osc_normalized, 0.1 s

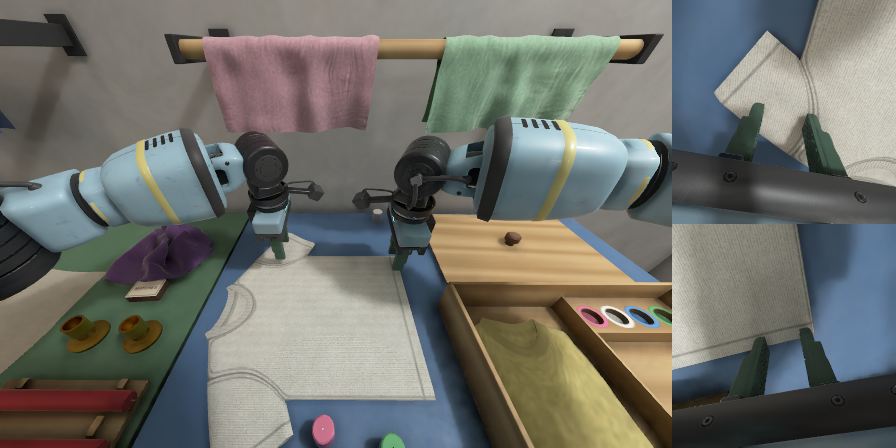R 569 -125 38, 9 1 -100, 100 -1 9, 32. L 607 121 34, 10 0 -100, -100 0 -10, 40. Base. Head 0 38. Camera 242 0 380, 79 0 -61, 0 -100 0

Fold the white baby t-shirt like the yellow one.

[0.019, -0.001, -0.016, 0.000, 0.022, 0.000, 0.42, 0.064, 0.000, -0.014, -0.001, 0.019, 0.000, 0.27, 0.000, 0.000, 0.000, 0.000, 0.000]
